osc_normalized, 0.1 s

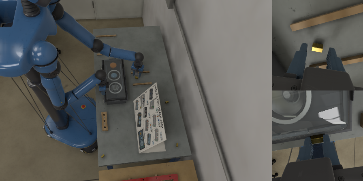R 325 -80 106, 0 0 -100, 0 -100 0, 23. L 608 94 50, -1 -1 -100, 90 -44 0, 40. Base. Camera 382 -954 1587, 11 50 -86, 99 -13 6

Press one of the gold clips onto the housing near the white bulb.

[0.000, 0.000, 0.000, 0.000, 0.000, 0.000, 1.00, 0.000, 0.000, 0.000, 0.000, 0.000, 0.000, 0.14, 0.000, 0.000, 0.000]
